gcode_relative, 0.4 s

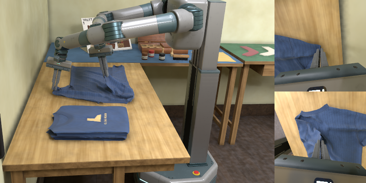R 511 109 110, -21 0 -98, 92 -34 -19, 5. L 799 124 39, 21 0 -98, 98 -5 21, 4. Base. Camera 638 1857 710, -17 -91 -37, -99 16 5

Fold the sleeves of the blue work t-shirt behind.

T1 G91 G1 X16.7 Y-1.4 Z-38.7 A-0.9 B2.9 C-3.1 S4.7
T2 G91 G1 X0.0 Y0.0 Z0.0 A0.0 B0.0 C0.0 S5.0
